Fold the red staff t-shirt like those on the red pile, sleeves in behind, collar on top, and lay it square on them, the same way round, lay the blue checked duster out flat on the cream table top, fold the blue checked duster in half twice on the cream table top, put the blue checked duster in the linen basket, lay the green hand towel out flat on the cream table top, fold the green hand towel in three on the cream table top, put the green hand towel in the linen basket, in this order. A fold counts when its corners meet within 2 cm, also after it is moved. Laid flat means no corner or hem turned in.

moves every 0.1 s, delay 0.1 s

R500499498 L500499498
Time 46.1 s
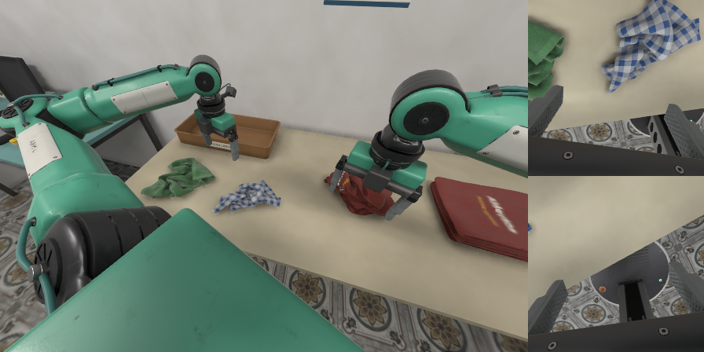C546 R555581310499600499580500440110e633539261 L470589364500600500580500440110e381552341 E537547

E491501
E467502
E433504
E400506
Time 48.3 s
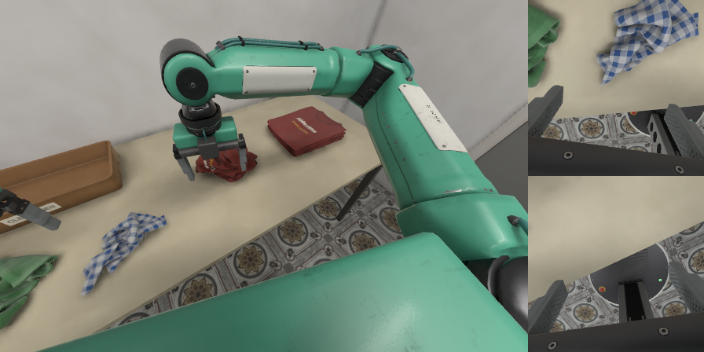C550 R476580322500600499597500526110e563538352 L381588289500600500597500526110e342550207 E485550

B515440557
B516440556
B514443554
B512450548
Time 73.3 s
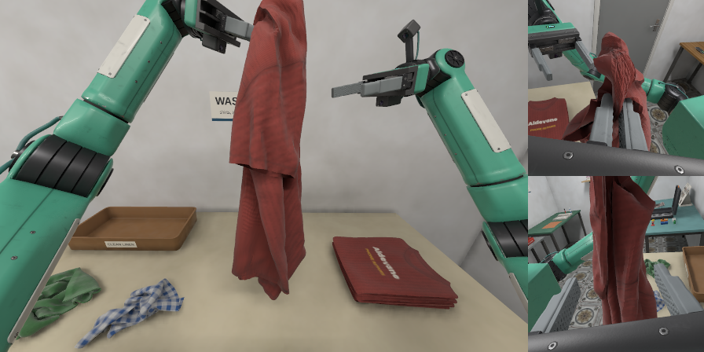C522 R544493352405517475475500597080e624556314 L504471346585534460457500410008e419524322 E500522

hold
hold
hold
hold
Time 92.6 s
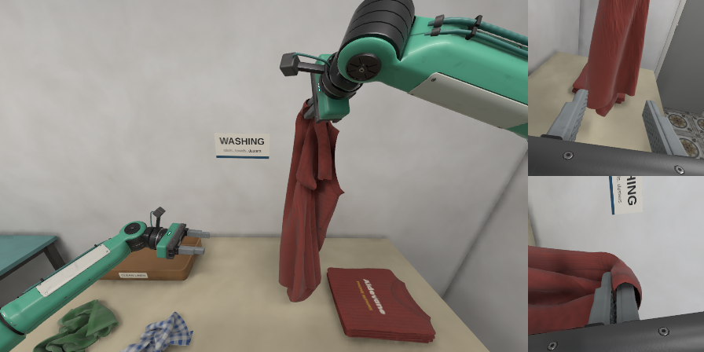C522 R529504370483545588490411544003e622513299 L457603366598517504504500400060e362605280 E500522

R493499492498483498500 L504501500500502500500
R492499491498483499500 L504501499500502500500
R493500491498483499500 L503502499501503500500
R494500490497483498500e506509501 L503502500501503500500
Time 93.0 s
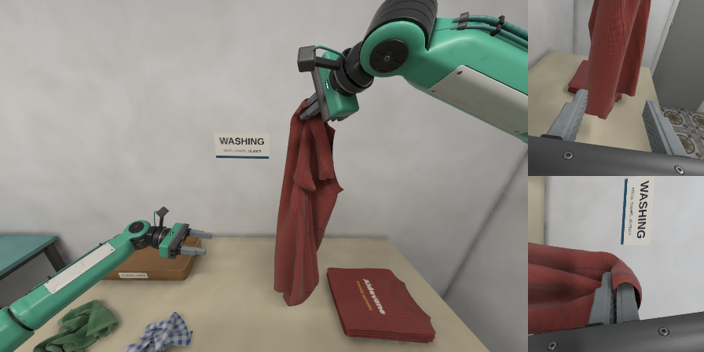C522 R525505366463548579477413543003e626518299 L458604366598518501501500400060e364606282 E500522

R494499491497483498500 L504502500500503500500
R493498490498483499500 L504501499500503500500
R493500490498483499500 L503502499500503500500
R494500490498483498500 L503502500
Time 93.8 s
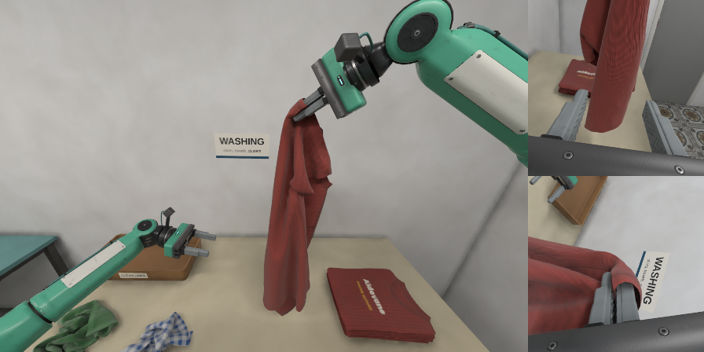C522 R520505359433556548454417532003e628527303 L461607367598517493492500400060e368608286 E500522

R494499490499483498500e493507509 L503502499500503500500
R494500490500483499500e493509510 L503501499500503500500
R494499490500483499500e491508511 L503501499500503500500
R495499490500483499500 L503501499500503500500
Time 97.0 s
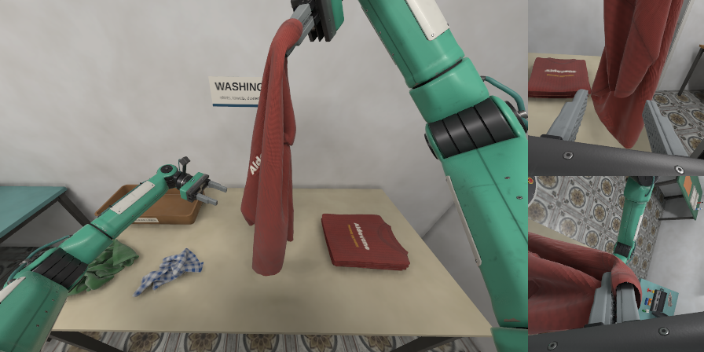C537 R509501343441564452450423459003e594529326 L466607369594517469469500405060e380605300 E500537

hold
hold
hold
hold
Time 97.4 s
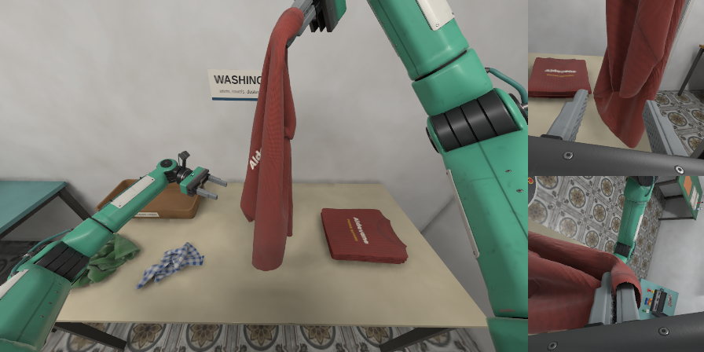C538 R509501343441564452450423459003e594529326 L466607370594517469469500405060e380605300 E500538

hold
hold
hold
hold
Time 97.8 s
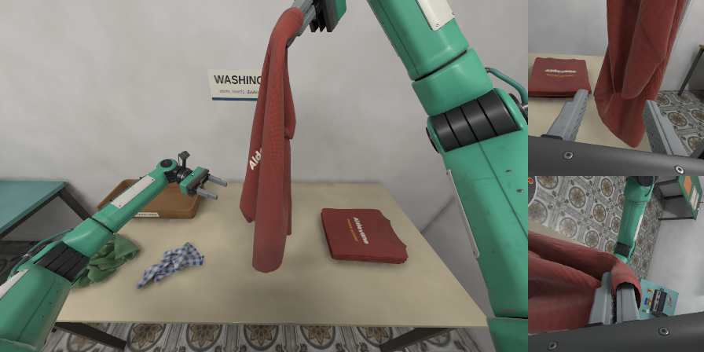C538 R509501343441564452450423459003e594529326 L466607370594517469469500405060e380605300 E500538

hold
hold
hold
hold
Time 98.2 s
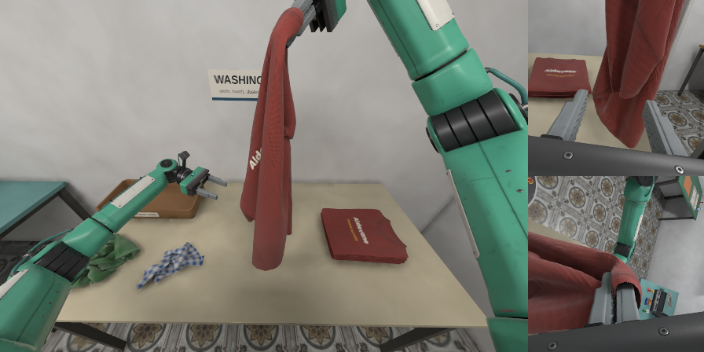C538 R509501343441564452450423459003e594529326 L466607370594517469469500405060e380605300 E500538

hold
R504500494501497500500 L506496497501503501500
R506501490502494499500 L511492495501506502500
R509502486502491498500 L517489494501509502500
R510503483503489498500e498500500 L520487493502511503500e518489522
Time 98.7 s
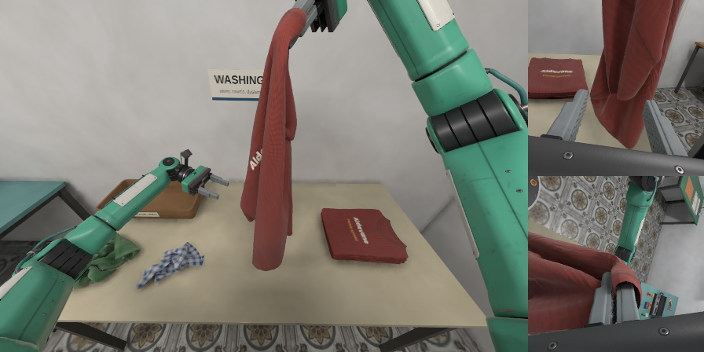C538 R510501341443565450451424456003e594529327 L468606369592519465464500407060e382604302 E500538

R511504482503488498500e499500500 L521486492502513503500e521488523
R512504481503488498500e499499500 L520485491502513503500e523489523
R511504481503487498500e505493496 L521486491502513503500e524490522
R510503481504488498500e511482490 L521486492502512502500e525488521
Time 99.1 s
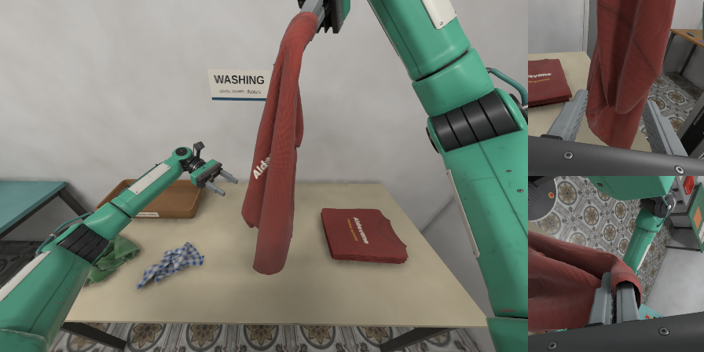C538 R514503334455569444458428445003e595529326 L476600366583523450448501414060e389600310 E500538

R511503481504488497500e514475485 L520486492502512502500
R511503482504488497500e514472482 L520486491502513503500
R510503483503489498500e513472481 L519486492502512503500
R509502485503490499500e511472481 L517487494501511502500
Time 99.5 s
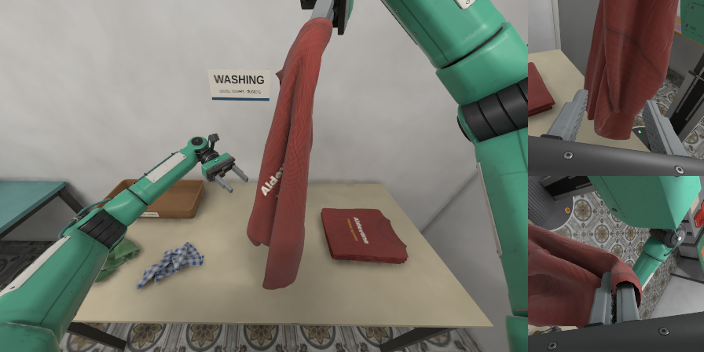C538 R519505327468574441466433434003e601519320 L485595363571528436433501426060e399595319 E500538

R507502488502492499500e507477483 L513491495501508502500
R505501491502494499500e503482487 L510493496501506501500
R502500494e500491494 L505495497
Re499498499 L501498498500501500500
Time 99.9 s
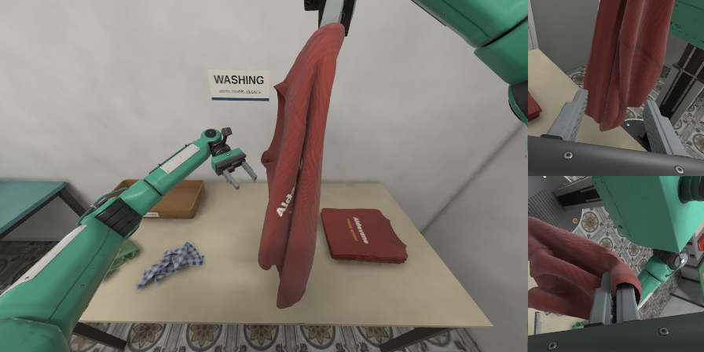C538 R522506323477576440473435429003e604509312 L490591362562531428424500435060e407591324 E500538

R500499499
hold
hold
hold
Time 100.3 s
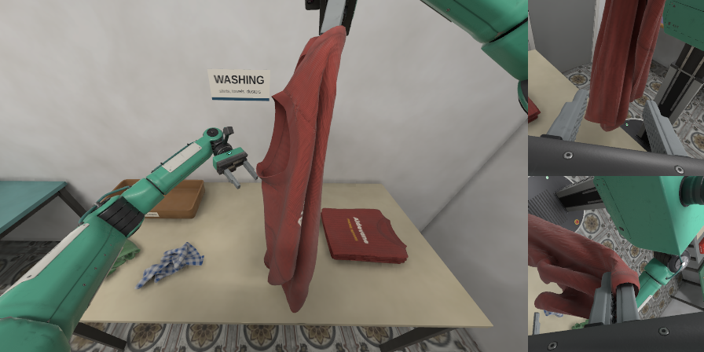C538 R522506322477577440473436428003e605508312 L491590361561531427423500436060e407591324 E500538

R499499497
L499499498
hold
hold
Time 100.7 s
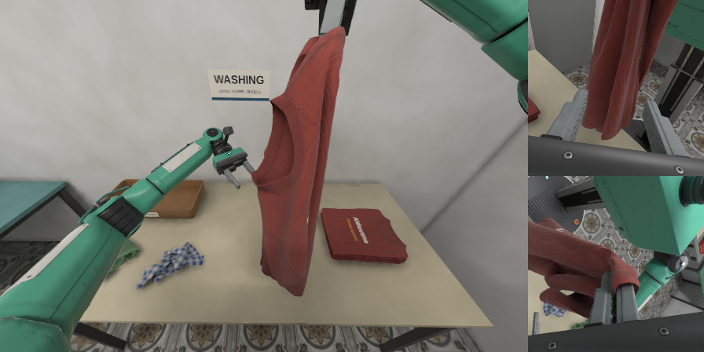C538 R522506322477577440473436428003e605508312 L491590361561531427423500436060e407591324 E500538

hold
hold
hold
hold
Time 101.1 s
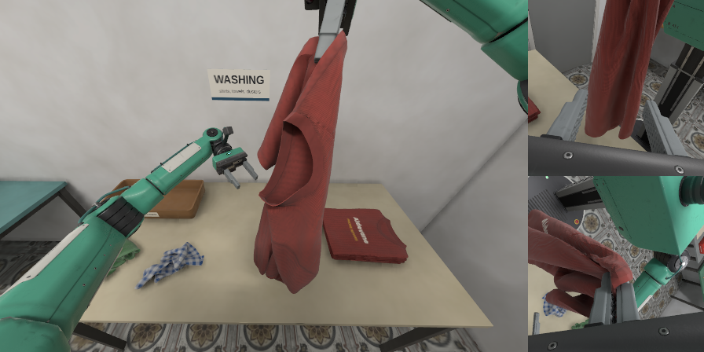C538 R522506322477577440473436428003e605508312 L491590361561531427423500436060e407591324 E500538

hold
hold
hold
hold
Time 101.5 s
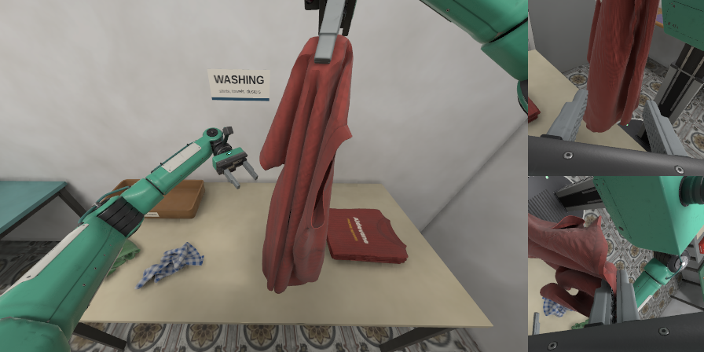C538 R522506322477577440473436428003e605508312 L491590361561531427423500436060e407591324 E500538

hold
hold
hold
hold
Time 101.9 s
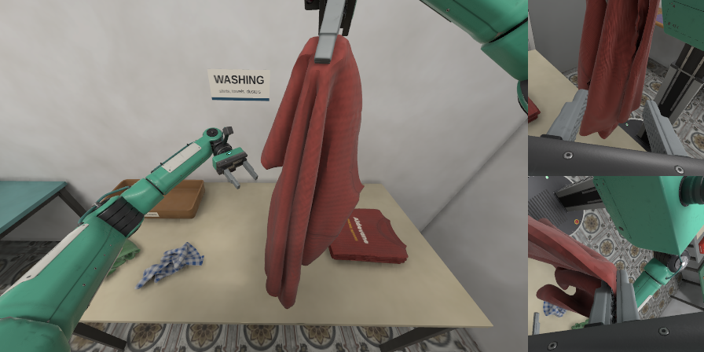C538 R522506322477577440473436428003e605508312 L491590361561531427423500436060e407591324 E500538

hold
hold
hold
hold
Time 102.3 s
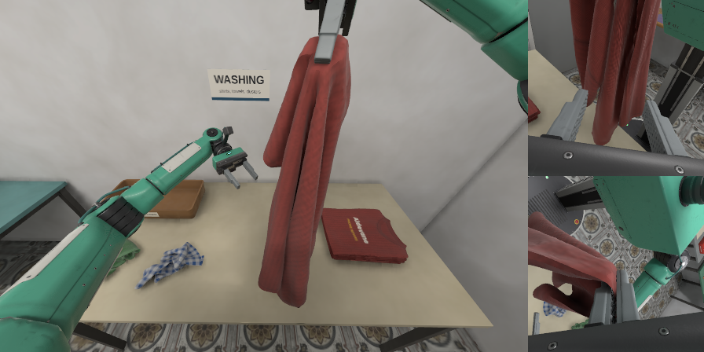C538 R522506322477577440473436428003e605508312 L491590361561531427423500436060e407591324 E500538

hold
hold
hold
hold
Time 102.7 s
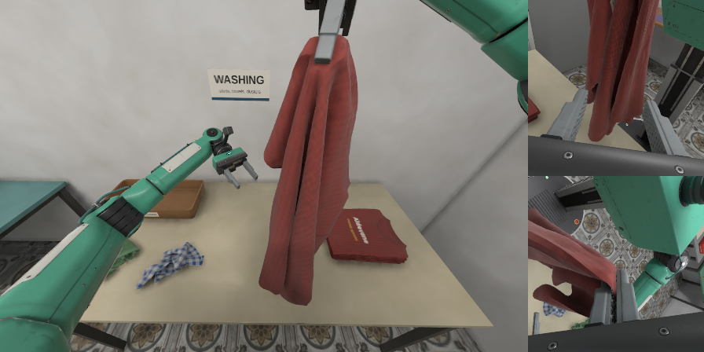C538 R522506322477577440473436428003e605508312 L491590361561531427423500436060e407591324 E500538

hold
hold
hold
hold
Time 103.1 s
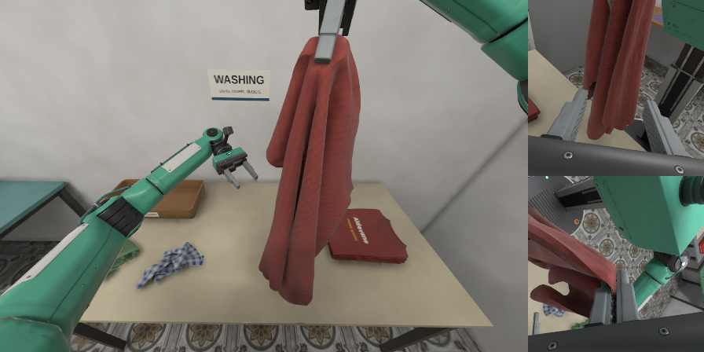C538 R522506322477577440473436428003e605508312 L491590361561531427423500436060e407591324 E500538

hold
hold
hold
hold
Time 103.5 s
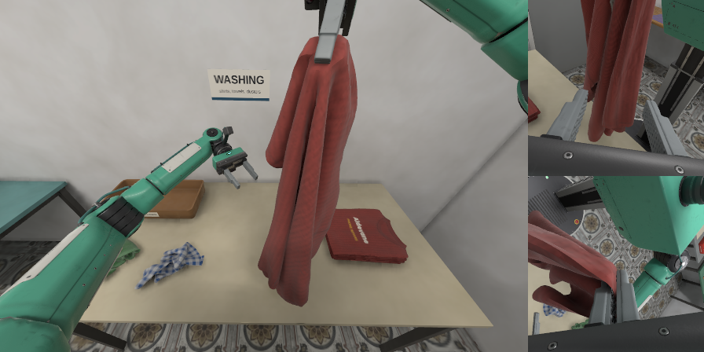C538 R522506322477577440473436428003e605508312 L491590361561531427423500436060e407591324 E500538

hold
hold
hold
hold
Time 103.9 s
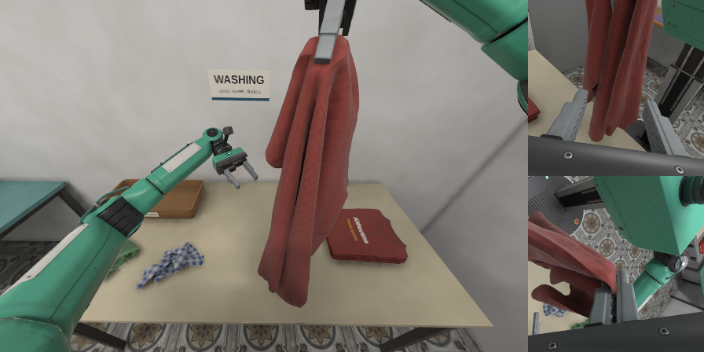C538 R522506322477577440473436428003e605508312 L491590361561531427423500436060e407591324 E500538

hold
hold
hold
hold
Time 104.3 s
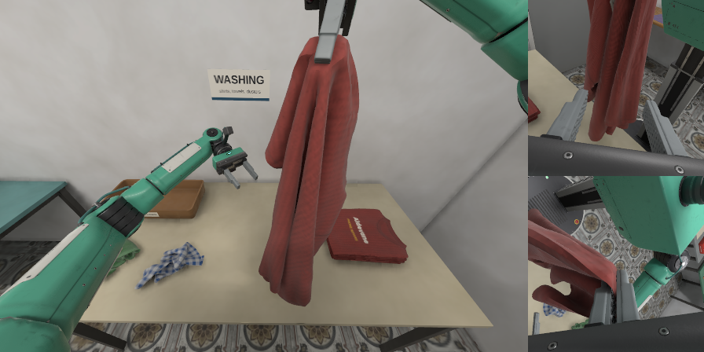C538 R522506322477577440473436428003e605508312 L491590361561531427423500436060e407591324 E500538

R500499500501503499500 L499500498500498500500
R500499503501506499500e500505503 L498501497500496500500
R499499506502510499500e502509505 L496503496500494500500
R499499508502513499500e503511506 L495503497500493500500
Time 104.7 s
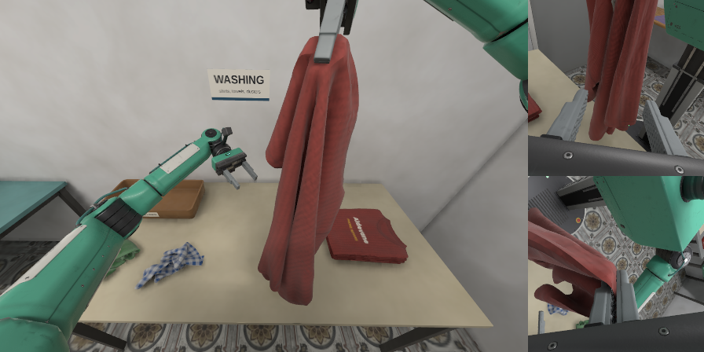C538 R522506323475577441470436429003e605508312 L490591361563531429425500434060e405592323 E500538

R499499509502514499500e504511505 L495503497500492499500
R500500509503514499500e503511505 L495503496500492499500
R500500509503514498500e503509504 L495504496500492500500
R500499509503514498500 L495503497500492500500
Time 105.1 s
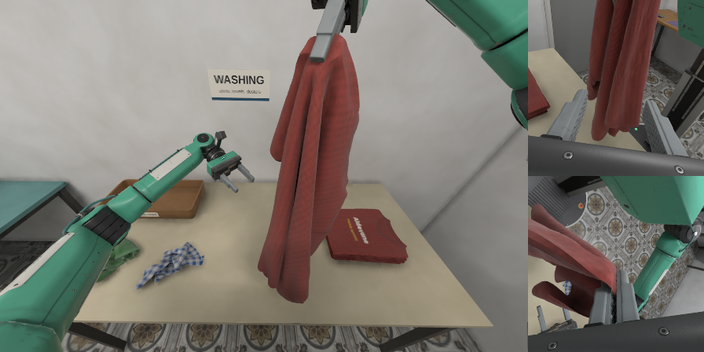C538 R521506327466580450455439434003e608512313 L488593360571530436433500426060e398595319 E500538

R499499509503514499500 L495504497500492499500
R500499509503514499500 L495503497500492499500
R500499509502514499500 L495503497500491500500
R501499509502514499500 L495503497500491500500
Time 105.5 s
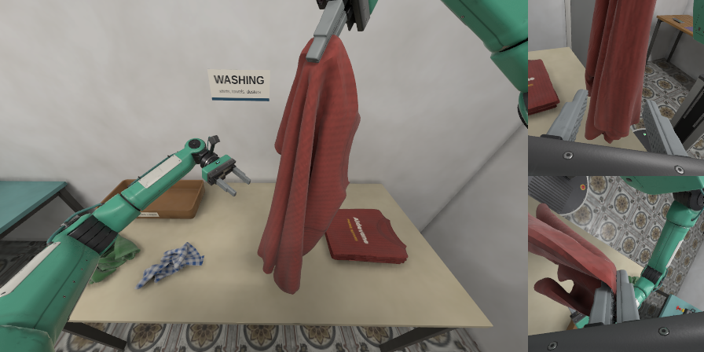C538 R521507332458582461441443443003e610513312 L486595359578529445442500418060e392597314 E500538

R501500509503514498500e505495493 L495504497500492499500
R501499510503514498500e505494493 L495504497500492499500
R500499509503514499500e504495494 L495503497500492499500
R501499509503514499500e504496495 L495503497500492499500
